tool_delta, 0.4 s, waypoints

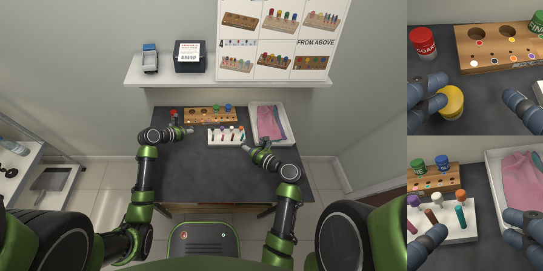R 224 656 387, 2 52 85, 100 1 -3, 54, tips 0 -36 146, 12 35 146, -12 35 146. L -100 689 495, 16 64 75, 98 -1 -21, 53, tips 0 36 146, 12 -35 147, -12 -35 147. Base. Head 0 57. Camera 787, 0 84 54, 100 0 0

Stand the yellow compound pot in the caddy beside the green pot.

R500500500500500499501t500500500i500500500m500500500 L469471493501500499501t500500500i500500500m500500500 B500500500
